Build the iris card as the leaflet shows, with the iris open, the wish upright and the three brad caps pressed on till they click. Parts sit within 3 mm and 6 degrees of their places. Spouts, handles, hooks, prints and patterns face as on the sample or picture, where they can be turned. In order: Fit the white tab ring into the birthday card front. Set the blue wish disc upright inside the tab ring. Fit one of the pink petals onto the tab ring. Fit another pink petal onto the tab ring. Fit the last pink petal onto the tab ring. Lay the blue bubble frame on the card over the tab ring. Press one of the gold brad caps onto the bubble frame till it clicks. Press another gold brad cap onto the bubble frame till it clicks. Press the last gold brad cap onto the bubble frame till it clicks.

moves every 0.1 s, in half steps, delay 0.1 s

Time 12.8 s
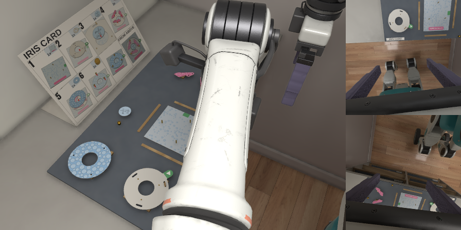C551 R564618367500600500460500409128e637564378 L515613313500600500540500591128e503558240

hold
B502500505
B506500517
B511500533
R496500499 B516501547
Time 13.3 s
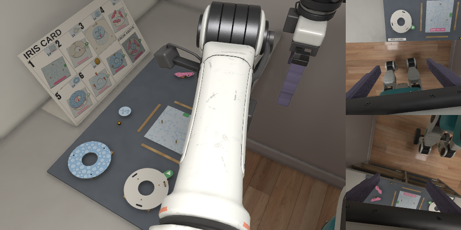C551 R557618367500600500464500407128e629564381 L511613310500600500536500593128e502558236

L498500498 B520501558
L497500497 B522501565
R498500500 B523501569
B522502567
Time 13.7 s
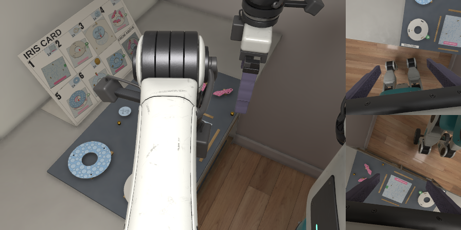C551 R528618361500600500483500401128e596564389 L493613296500600500517500599128e499558222

B520502561
B517501550
R502500500 L502500502 B512500537
B507500522
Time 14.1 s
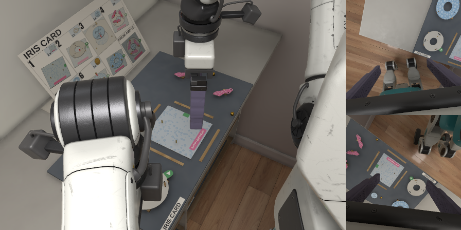C551 R505618351501600500499500400128e568564390 L482613282500600500501500600128e499558210

R504500501
L502498502
hold
hold
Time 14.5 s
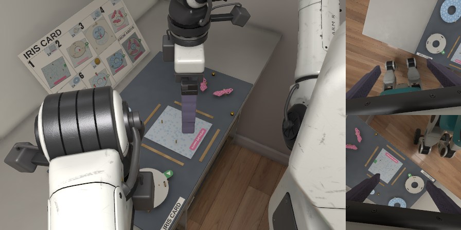C551 R504618351500600500500500400128e566564390 L482613282500600500500500600128e499558210

hold
hold
hold
R488514490500506500460 L503500479
R475530479500512500460 L504500454
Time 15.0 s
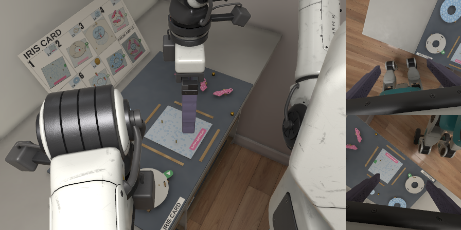C551 R504619351500600500499500400128e566563390 L481613281500600500500500600128e499558208

R457548464500524500460 L506500427
R443562455500536500460 L508500414
R435572449500544500460 L508500425
R433576447500550502460e414462454 L506500445e512500450
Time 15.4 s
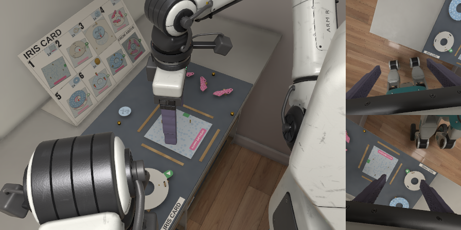C551 R494630342501600500478501402076e553554382 L483613265500600501500499600128e500559191

R433576449498554502480e404490466 L502500473
R433576449498556502500e399514477
R435580449498554502500e398530482 L500500500
R440584452499550504500e404542482
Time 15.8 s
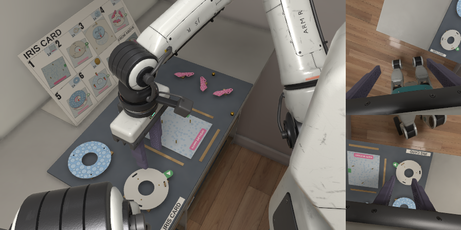C551 R478649330502600501437502422045e530555375 L483613260500600500500500600128e501558188

R453586463499544504500e419554493
R470584476498536502500e436562506
R483566489498522502500e460554513 L500500502
R493542497498510502500
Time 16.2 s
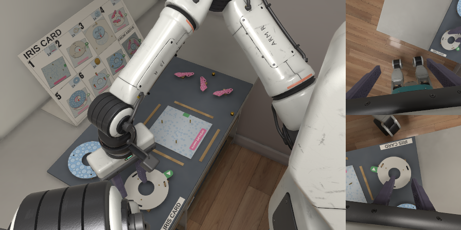C551 R471666324501600501420501440045e515566374 L483613260500600500500500600128e501558188

R500518500498504502500
hold
hold
hold
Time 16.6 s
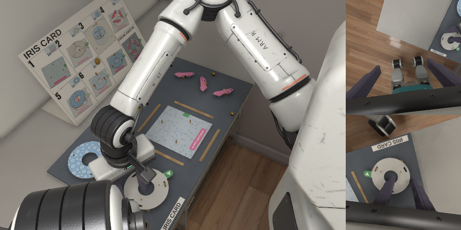C551 R471669324500600500418500442045e515568375 L484613260500600500500500600128e501558188

R500514502
R500528502
R500528502
R498518500
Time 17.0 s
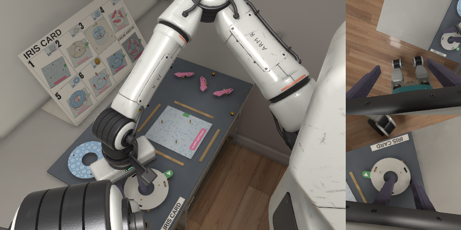C551 R471673324500600500418500442045e513569374 L483613260500600500500500600128e501558188

R500508500
hold
R500500500
hold
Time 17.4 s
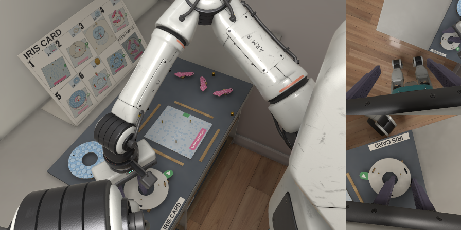C551 R471675324500600500419500442045e512569374 L484613260500600500500500600128e501558188

R500500500500502500497
R500500500500502500496
hold
hold
hold
